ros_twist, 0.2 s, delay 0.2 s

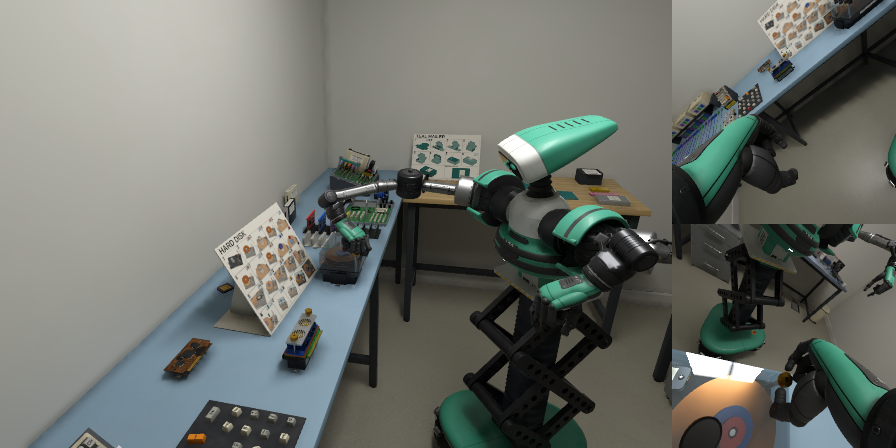R 533 -278 108, 0 0 -100, -63 77 0, 16, tips 17 25 107, 17 68 108, 6 44 74, -10 40 66, -22 39 60. L 330 403 224, -1 0 -100, -87 50 1, 21, tips 15 -22 125, 15 -72 126, 7 -43 74, -10 -40 66, -21 -39 60. Base. Camera 955 1002 762, -25 -90 -37, -96 27 -2

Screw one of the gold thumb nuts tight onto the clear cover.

right_twist: {linear: {x: 0.000, y: 0.000, z: 0.000}, angular: {x: 0.00, y: 0.00, z: 0.00}}
right_gripper: {position: 0.009}
right_thumb: {thumb_x: 0.000, thumb_y: -0.009, thumb_z: -0.002}
right_index: {index_x: 0.004, index_y: -0.017, index_z: 0.001}
right_middle: {middle_x: 0.000, middle_y: 0.000, middle_z: 0.000}
right_ring: {ring_x: 0.000, ring_y: 0.000, ring_z: 0.000}
right_little: {little_x: 0.000, little_y: 0.000, little_z: 0.000}
left_twist: {linear: {x: 0.000, y: 0.000, z: 0.000}, angular: {x: 0.00, y: 0.00, z: 0.00}}
left_gripper: {position: 0.021}
left_thumb: {thumb_x: 0.000, thumb_y: 0.000, thumb_z: 0.000}
left_index: {index_x: 0.000, index_y: 0.000, index_z: 0.000}
left_middle: {middle_x: 0.000, middle_y: 0.000, middle_z: 0.000}
left_ring: {ring_x: 0.000, ring_y: 0.000, ring_z: 0.000}
left_little: {little_x: 0.000, little_y: 0.000, little_z: 0.000}
cmd_vel: {linear: {x: 0.000, y: 0.000}, angular: {z: 0.00}}
